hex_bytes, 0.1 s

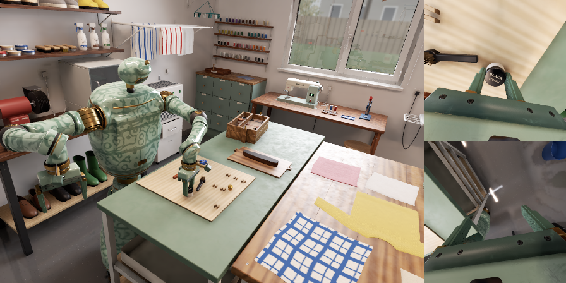R -444 583 719, 1 100 0, -77 0 -64, 110. L -60 723 1017, 0 100 -1, -44 -1 -90, 40. Base. Camera 757, 3 42 91, 100 -7 0

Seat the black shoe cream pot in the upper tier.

8008008008008008000007FB7F67BD800800800B5F800800800
